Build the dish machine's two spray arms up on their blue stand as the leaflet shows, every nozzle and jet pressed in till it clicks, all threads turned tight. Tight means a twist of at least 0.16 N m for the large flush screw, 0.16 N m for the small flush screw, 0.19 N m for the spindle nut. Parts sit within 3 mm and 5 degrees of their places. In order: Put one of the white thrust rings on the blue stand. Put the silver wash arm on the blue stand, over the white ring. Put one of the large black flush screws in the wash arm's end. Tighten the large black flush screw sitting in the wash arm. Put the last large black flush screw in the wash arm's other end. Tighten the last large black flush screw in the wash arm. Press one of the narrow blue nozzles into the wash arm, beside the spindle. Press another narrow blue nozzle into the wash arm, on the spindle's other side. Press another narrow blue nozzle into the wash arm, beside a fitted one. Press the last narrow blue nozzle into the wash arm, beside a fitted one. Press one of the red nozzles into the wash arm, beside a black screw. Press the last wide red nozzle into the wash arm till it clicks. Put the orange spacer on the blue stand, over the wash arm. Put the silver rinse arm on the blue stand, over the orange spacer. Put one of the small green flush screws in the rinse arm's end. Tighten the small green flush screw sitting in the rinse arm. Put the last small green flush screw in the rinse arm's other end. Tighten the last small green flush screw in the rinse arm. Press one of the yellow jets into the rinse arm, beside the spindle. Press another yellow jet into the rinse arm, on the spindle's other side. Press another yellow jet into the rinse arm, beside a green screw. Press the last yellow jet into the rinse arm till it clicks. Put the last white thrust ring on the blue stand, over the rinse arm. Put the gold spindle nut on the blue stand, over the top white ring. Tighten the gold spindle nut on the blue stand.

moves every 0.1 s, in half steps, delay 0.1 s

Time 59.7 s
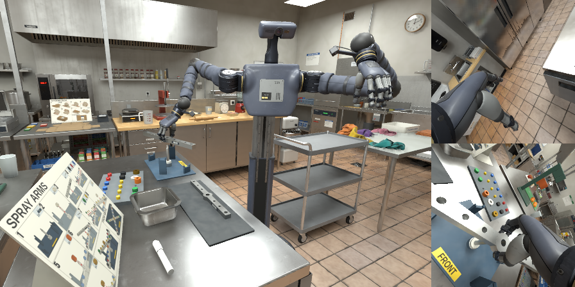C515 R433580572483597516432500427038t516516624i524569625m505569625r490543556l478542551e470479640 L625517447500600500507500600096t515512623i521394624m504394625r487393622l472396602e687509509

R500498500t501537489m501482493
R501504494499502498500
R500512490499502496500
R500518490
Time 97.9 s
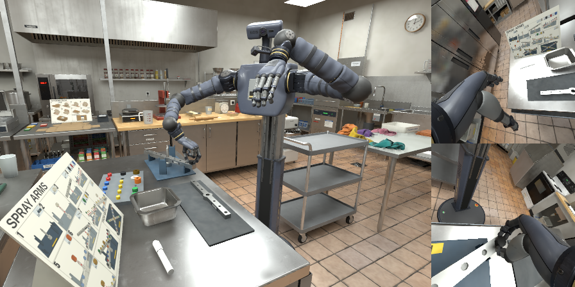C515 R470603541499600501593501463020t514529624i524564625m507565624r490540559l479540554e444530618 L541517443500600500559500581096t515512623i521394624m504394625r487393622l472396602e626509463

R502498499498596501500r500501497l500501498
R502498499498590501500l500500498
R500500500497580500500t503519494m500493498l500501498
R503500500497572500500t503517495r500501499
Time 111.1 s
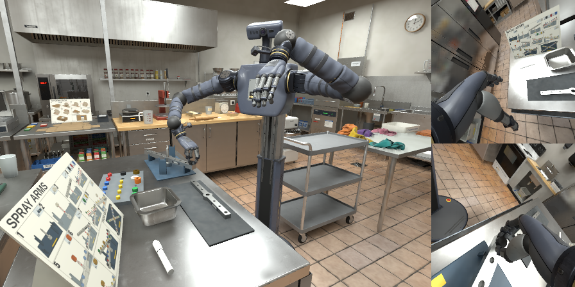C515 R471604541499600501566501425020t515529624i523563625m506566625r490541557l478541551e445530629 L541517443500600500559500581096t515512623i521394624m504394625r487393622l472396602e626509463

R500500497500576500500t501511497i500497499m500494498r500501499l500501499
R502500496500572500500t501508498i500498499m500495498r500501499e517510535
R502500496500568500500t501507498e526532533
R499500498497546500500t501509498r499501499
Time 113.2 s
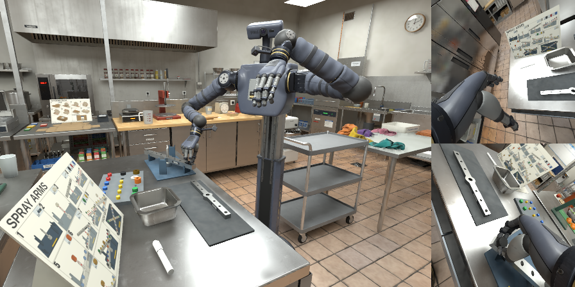C515 R471603540500600500446500416017t509531623i524559624m507566625r490543556l478542551e459550637 L541517443500600500559500581096t515512623i521394624m504394625r487393622l472396602e626509463

R496500498500542500500t514533485i497490496m498480491
R496500498500542500500
R496500501501540502500t517534485
R496500501501528502500
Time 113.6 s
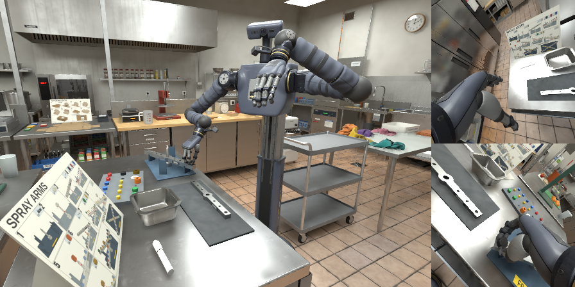C515 R471603539500600499424500436017t507531623i524559624m507566625r490543556l478542551e464558632 L541517443500600500559500581096t515512623i521394624m504394625r487393622l472396602e626509463

hold
Rt520534485
hold
Rt515528490i498492497m498483493
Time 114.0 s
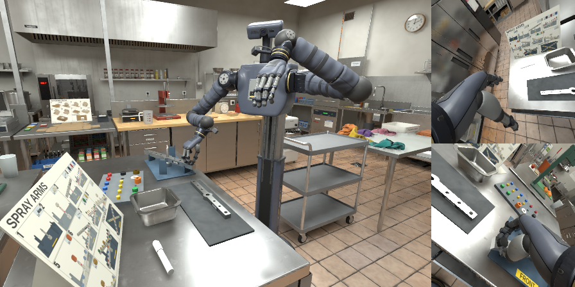C515 R471603539500600499419499442017t507531623i524559624m507567625r490543556l478542551e465559631 L541517443500600500559500581096t515512623i521394624m504394625r487393622l472396602e626509463

Rt502511497i499498499m499493498
R498500504503504500500t485486503i501505501m501505501
R500500507502504499500t485482505i501504501m501508502
R500502510502504499500t486482504i501505501m501509502
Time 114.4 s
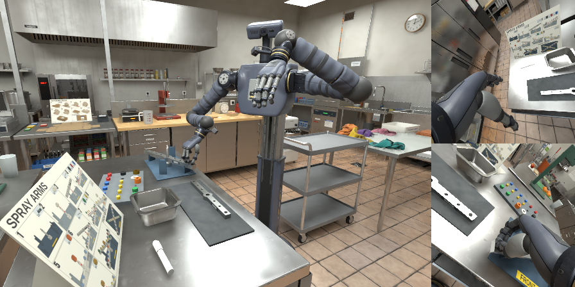C515 R471603538499600499418499443003t522543620i523558623m506563624r490543556l478542550e466560630 L541518443500600500559500581096t515512623i521394624m504394625r487393622l472396602e626509463

Rt485483503i501505501m501507501
R500504514503502500500t487479502i501509501m500507500r500500503l500499501
R500506514504502499500t487476501i500509501m500503499r500498506l501498505
R501502516504502499500t487474501i500507501r500496505l500498504
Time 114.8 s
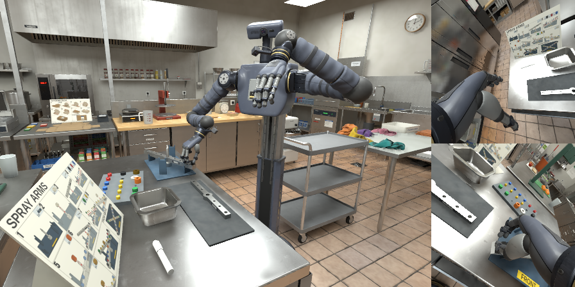C515 R470603537500600499416499446020t521535622i524568625m507573626r490543558l478541552e466561629 L541518442500600500559500581096t515512623i521394624m504394625r487393622l472396602e626509463

R501480516t486473502i499504501r500498505l501499506
R492452510t492486500r500501503e481482497
R461446503500502500500t503504501r500501503l501500504e468470500
R425452501t506510501r500500502l500500502
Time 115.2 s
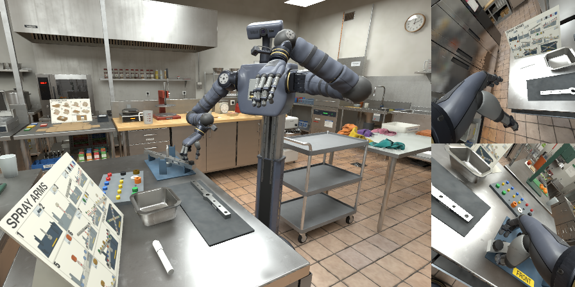C515 R467595540499600500415499447047t509511624i524572625m507573625r490542564l479539558e463557630 L541517444500600500559500581096t515512623i521394624m504394625r487393622l472396602e626508463

R402462500502502499500t506510501
R396472502502504499500r500499501l500500501
R393484504t502503500r500499501
R391492508500502500500
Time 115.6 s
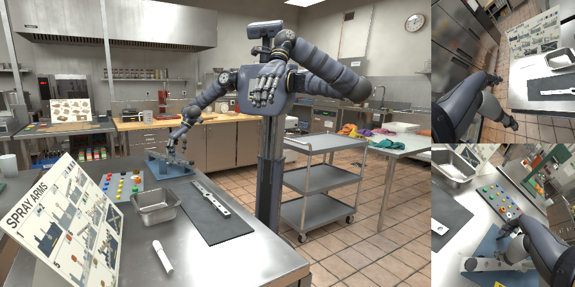C515 R445589539500600501414500449037t514520625i523572626m507573625r490540565l478539559e456548632 L541518443500600500559500581096t515512623i521394624m504394625r487393622l472396602e626509463

R390498506498502501500
R390502504498504501500
R391510501
R395520503
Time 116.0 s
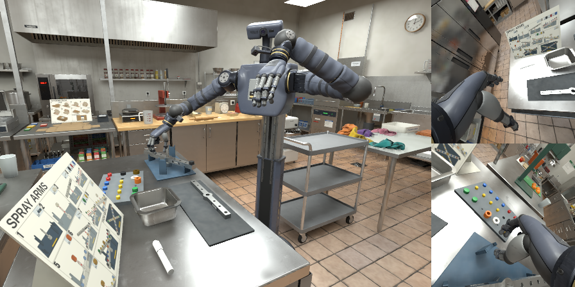C515 R420589539500600500413500451036t515521625i523572626m507573625r490540566l478539560e453544632 L541517443500600500559500581096t515512623i521394624m504394625r487393622l472396602e626509463

R397530503498502501500
R400540504
R403548504500502500500e492506461
R406552502e492506454
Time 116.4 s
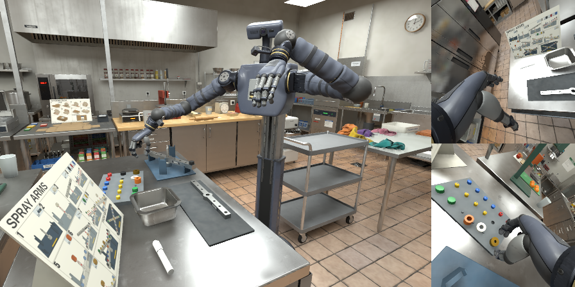C515 R398597539501600500412501452036t515521625i523572626m507573625r490540566l478539560e452545625 L541517443500600500559500581096t515512623i521394624m504394625r487393622l472396602e626509463

R421548502
R440540501
R466524500
hold
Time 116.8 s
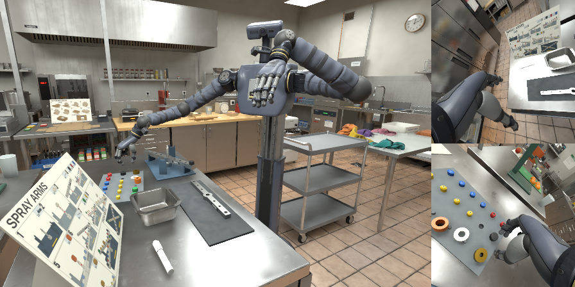C515 R384606539501600500412501452036t515521625i523572626m507573625r490540566l478539560e451546616 L540518443500600500559500581096t515512623i521394624m504394625r487393622l472396602e626509463

hold
hold
R496514491
R487528482
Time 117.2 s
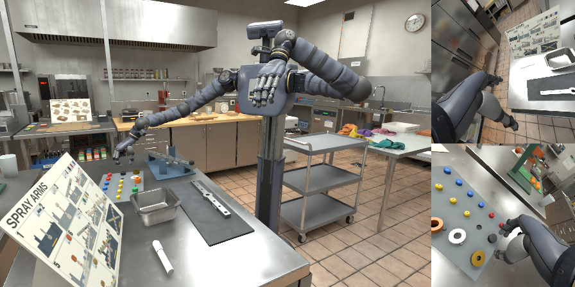C515 R384607538500600500412500452036t515521625i523572626m507573625r490540566l478539560e451546615 L541517443500600500559500581096t515512623i521394624m504394625r487393622l472396602e626509463

R488536479
R491536484
R496534491
R499528498
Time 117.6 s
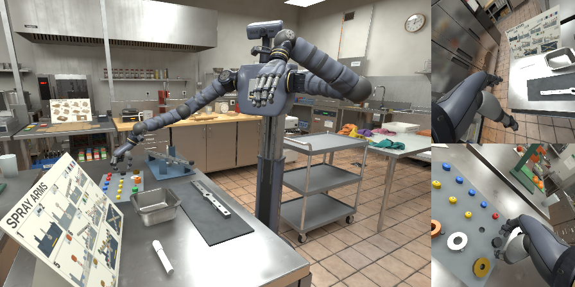C515 R382614535501600500412501452036t515521625i523572626m507573625r490540566l478539560e453549607 L541518443500600500559500581096t515512623i521394624m504394625r487393622l472396602e626509463

R501514502
R501504502
hold
hold
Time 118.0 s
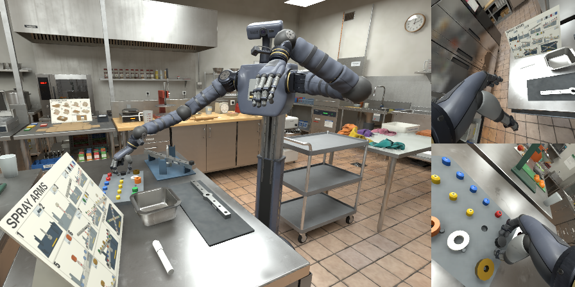C515 R382617535500600500412500452036t515521625i523572626m507573625r490540566l478539560e453549607 L541517443500600500559500581096t515512623i521394624m504394625r487393622l472396602e626509463

Rt500504500i500495500m500496500
R499498498t500505500
Rt500505500i500494500m500496500
Rt500505500i500494500m500495500
Rt500505500i500494500
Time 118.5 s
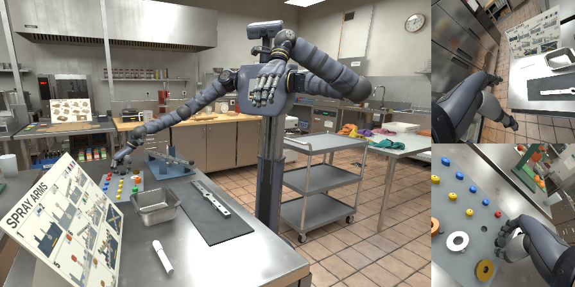C515 R381616535500600500412500452025t515526625i524565626m507568625r490540566l478539560e453549606 L541517443500600500559500581096t515512623i521394624m504394625r487393622l472396602e626509463

Rt500500499i500494500m500495501
Ri500500499m500495500
Rt500500499m500495500
Ri500497499m500499499
